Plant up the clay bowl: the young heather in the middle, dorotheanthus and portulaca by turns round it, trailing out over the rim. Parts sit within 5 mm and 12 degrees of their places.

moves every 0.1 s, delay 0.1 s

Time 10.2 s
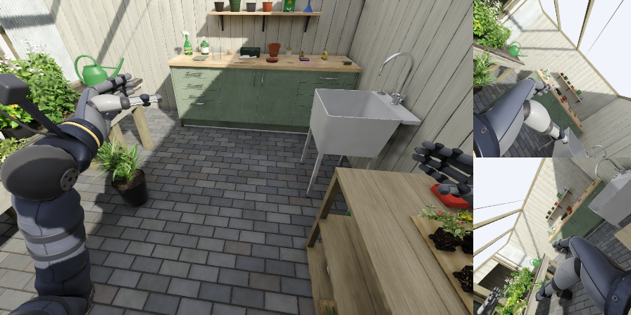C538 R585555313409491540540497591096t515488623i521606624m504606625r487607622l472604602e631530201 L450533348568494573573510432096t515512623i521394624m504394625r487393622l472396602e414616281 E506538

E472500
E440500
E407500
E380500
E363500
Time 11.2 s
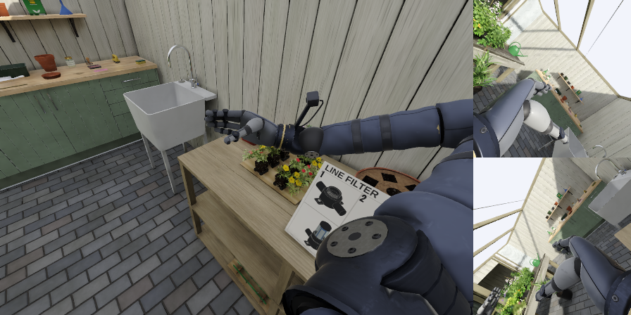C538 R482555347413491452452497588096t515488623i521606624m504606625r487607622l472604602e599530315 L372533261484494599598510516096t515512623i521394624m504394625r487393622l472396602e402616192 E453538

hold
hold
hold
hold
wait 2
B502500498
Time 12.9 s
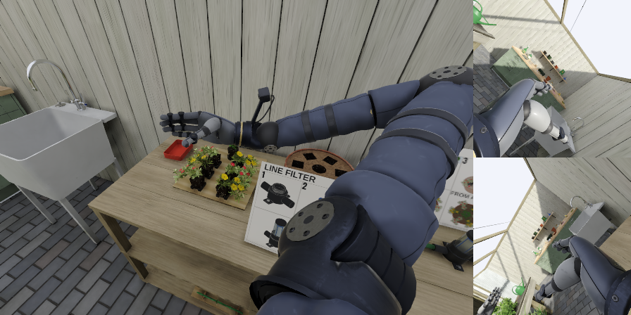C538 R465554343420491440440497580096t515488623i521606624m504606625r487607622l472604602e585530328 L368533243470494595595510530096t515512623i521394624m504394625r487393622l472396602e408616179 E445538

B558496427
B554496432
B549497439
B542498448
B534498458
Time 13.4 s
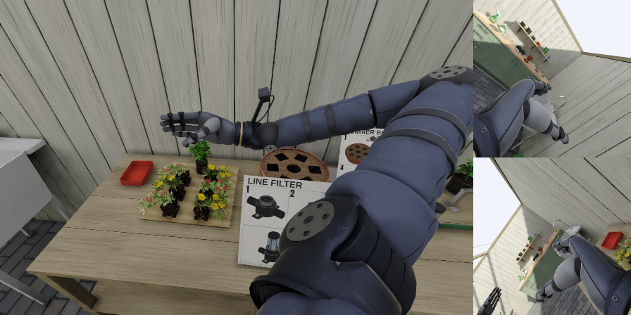C538 R465555343420491440440497580096t515488623i521606624m504606625r487607622l472604602e585530328 L368534243471494595595510530096t515512623i521394624m504394625r487393622l472396602e409616179 E445538

R501499498 L502499497 B525499468
B516499482
R501499497 B506499493
L502499496
hold
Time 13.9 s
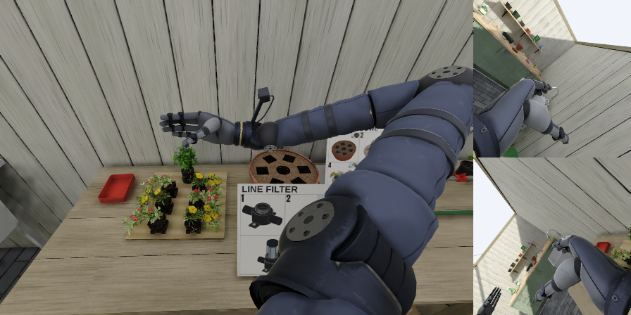C538 R465555343420491440440497580096t515488623i521606624m504606625r487607622l472604602e585530328 L368533243470494595595510530096t515512623i521394624m504394625r487393622l472396602e409616178 E445538

hold
hold
hold
hold
R500499499
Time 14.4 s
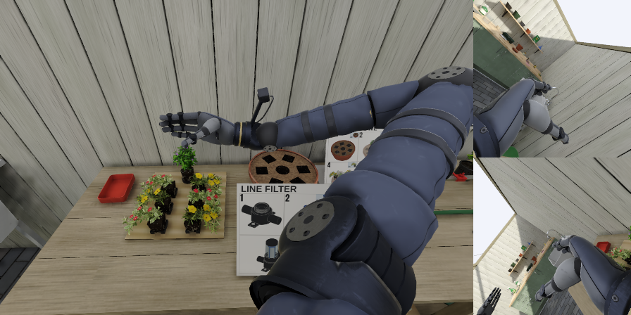C538 R465555343420491440440497580096t515488623i521606624m504606625r487607622l472604602e585530328 L368533243470494595595510530096t515512623i521394624m504394625r487393622l472396602e408616178 E445538

hold
hold
B500500500
Ri499500500m500491500r500498500
Ri497500500m500470494r500475500l501490505
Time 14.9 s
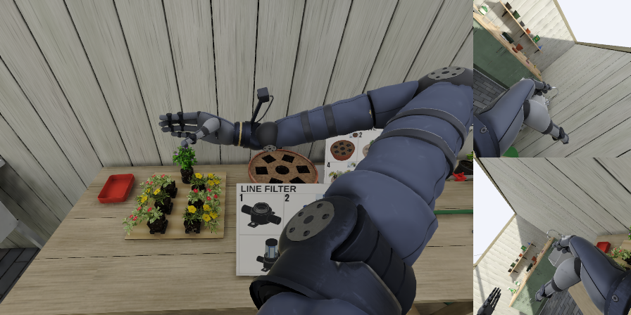C538 R465555343420491440440497580096t515488623i521606624m504606625r487607622l472604602e585530328 L368533243470494595595510530096t515512623i521394624m504394625r487393622l472396602e408616179 E445538

Ri495500500m501448474r501445484l504460505
Ri495500500m502450454r502442458l507438483
Rm502471458r502463447l506449456
Rl503477457
Rl500498475
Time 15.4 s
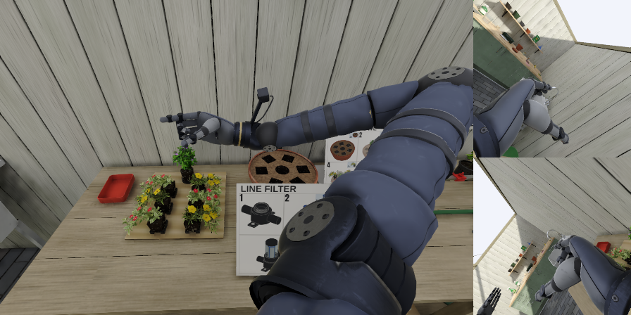C538 R465555343420491440440497580072t515488623i515605624m506545582r489541582l478541586e585530328 L368533243470494595595510530096t515512623i521394624m504394625r487393622l472396602e408616179 E445538

Rm500500498r500501497l500501494
Rr500500498l501500498
Rl501500498
R500501502
R500504507500502499500
R501510515500504498500e502509502
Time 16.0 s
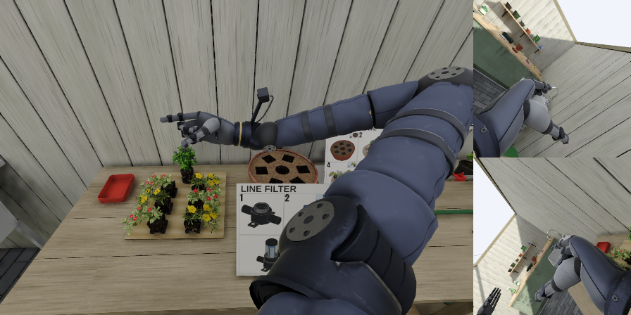C538 R465555344420491440440497580072t515488623i515605624m506544575r490540566l479538561e585530329 L368533243470494595595510530096t515512623i521394624m504394625r487393622l472396602e408616179 E445538

R501516524501507497500e502515504
R501522532501509495500e502518505
R501529538500510493500e500522507
R500536542500511491500e498525509
R499543545500512489500e495526511
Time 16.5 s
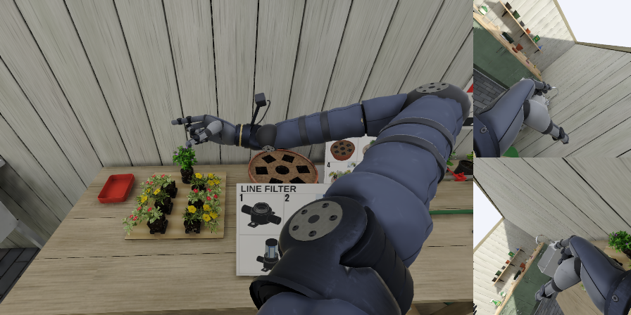C538 R465565358413498451451500587072t515488623i515605624m506544575r490540566l479539560e585538331 L368533243470494595595510530096t515512623i521394624m504394625r487393622l472396602e408616179 E445538

R498548546501511487500e490526514
R497552545501511485500e487524515
R496553544501510483500e484522516
R496553542502509481500e481519516 Le498501502
R497549541503509480500
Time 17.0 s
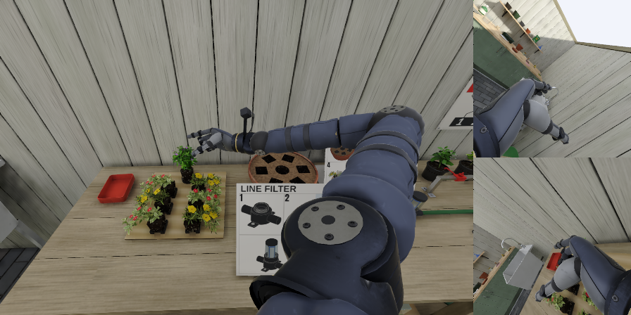C538 R463592383407521469470509595072t515488623i515605624m506544575r490540566l479539560e578551339 L368533243470494595595510530096t515512623i521394624m504394625r487393622l472396602e408616179 E445538

R499543539504508479500
R502536538505507479500e478507513
R504527538506507481500e477500513 Le502500499
R506520535506506482500e479496512
R508514538508507482500e479493512
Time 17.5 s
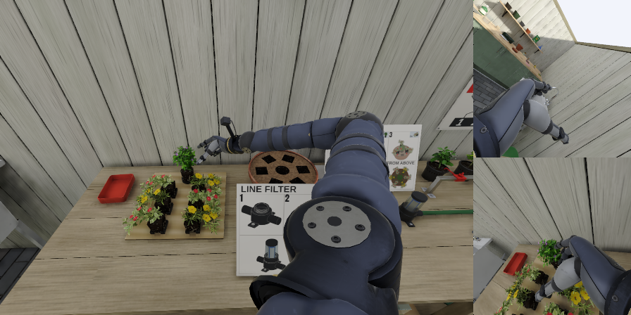C538 R463616403417554483486509599072t515488623i515605624m506544575r490540566l479539560e567557346 L368533242470494595595510530096t515512623i521394624m504394625r487393622l472396602e408616179 E445538

R508507532507506485500e483493508 Le501499499
R507504522505504489500e489495506
R505501514503502493500e493497503
R504500508502502496500e497499502
Re499500501
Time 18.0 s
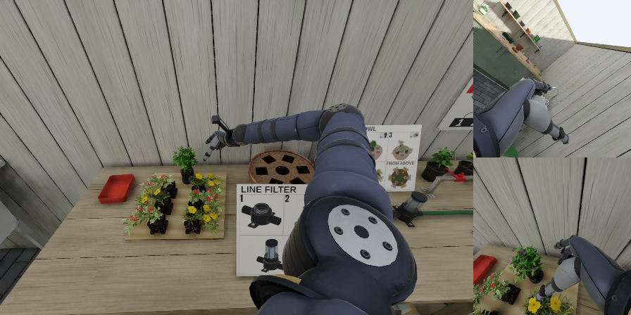C538 R467622418432573496495501600072t515488623i515605624m506544575r490540566l479539560e559555350 L368534243470494595595510530096t515512623i521394624m504394625r487393622l472396602e409617178 E445538

hold
hold
R501498496499501500500t500505502i500490502
R503497493499502500500t500512502
R503497495i500491501
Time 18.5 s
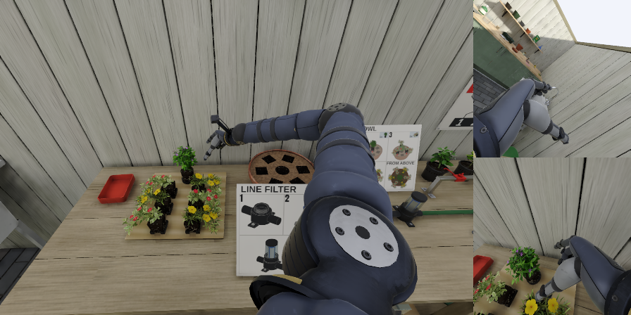C538 R467621419433574498497500600070t515489623i515603624m506544575r490540566l479539560e559555350 L368534243470494595595510530096t515512623i521394624m504394625r487393622l472396602e409616178 E445538

R501499498t500505500i500495500
Rt500502500i500496500
R497503501t500502500
R489516506t500499500
R480531510t500504500i500495500m500500499l500501499
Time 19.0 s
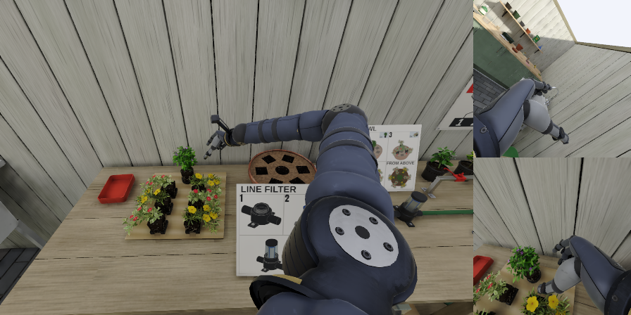C538 R468621418433574498498501600053t515500625i515592626m506544575r490540566l479539560e560555350 L368534243470494595595510530096t515512623i521394624m504394625r487393622l472396602e409616178 E445538

R473540510t500501500i500499500
R471542508t500503500i500497500
R472540504i500503500
R475537502i500502500m500500501
R477532501
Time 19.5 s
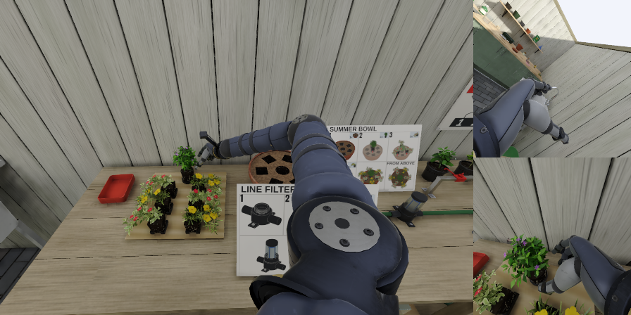C538 R454641422433574498498501600049t515503625i515589626m506544574r490540566l479539559e541565355 L368534243470494595595510530096t515512623i521394624m504394625r487393622l472396602e409616178 E445538

R478528500501501500500t500501500i500498500e473525497
R480519500i500497500m500500499e476519498
R482510500t500507500i500492500m500500497r500501498l500500498e481510498
R489503500t500514500i501486500r500500497e488504499
Rt500518499i501483499m500500497l501500497
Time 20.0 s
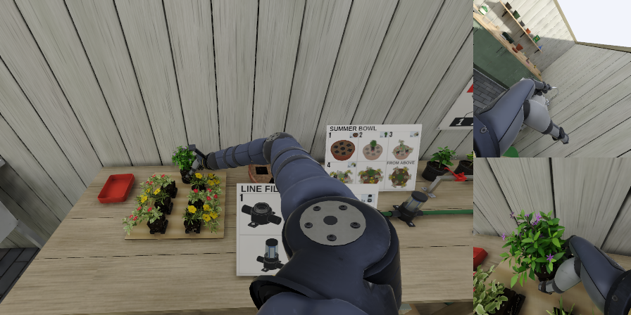C538 R443653422433574499498501600046t515505625i515587626m506544573r490540565l478539559e527576354 L368533243470494595595510530096t515512623i521394624m504394625r487393622l472396602e408616179 E445538

Rt500495500i500507500m500500502r500500502l501500501
Rt500498499i500498499
Rt500506499i500490499m500500501r500501501l500500501
Rt500515498i501481498m500500497r500500497l500500498
Rt501517499i502482498r500500497
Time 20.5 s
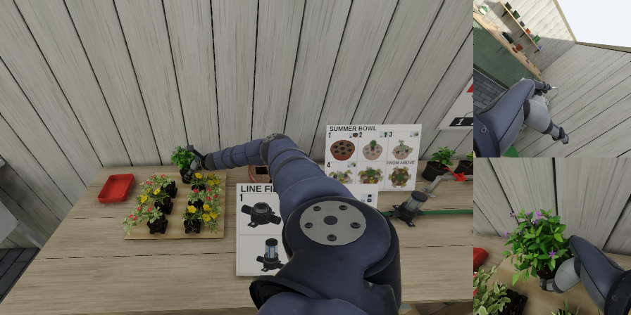C538 R442654422433574499499500600037t515510624i515581625m506544574r490540565l479539559e526576354 L368533243470494595595510530096t515512623i521394624m504394625r487393622l472396602e408616179 E445538

Rt501518498i502481497m500500497r500500497l501501497
Rm500500497r500500497
Rm500500497l501501498
Rt502518498m500500497r500501497l500500498
hold
